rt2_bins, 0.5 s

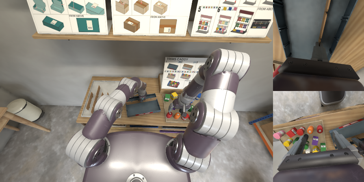R 345 -273 1047, 0 0 -100, 0 100 0, 94. L 514 -24 876, 0 -3 -100, 97 22 0, 2. Base. Camera 15 2 1753, 57 2 -82, 4 -100 0

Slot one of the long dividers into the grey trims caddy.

0 128 128 128 128 128 128 0 128 128 122 127 128 128 255 128 128 128
